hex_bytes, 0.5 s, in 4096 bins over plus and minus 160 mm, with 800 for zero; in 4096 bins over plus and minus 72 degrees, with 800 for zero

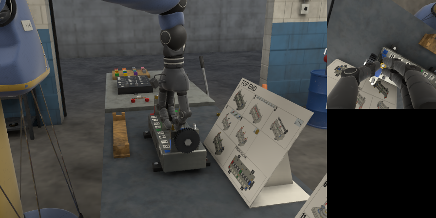R 30 332 858, 1 100 0, -57 1 82, 3, tips 0 -14 176, 15 13 177, -15 11 178. Base. Camera 513, -1 31 95, 100 2 0

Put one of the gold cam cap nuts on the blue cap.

831814801801804DA2FFF800800800800800800800800800800800800
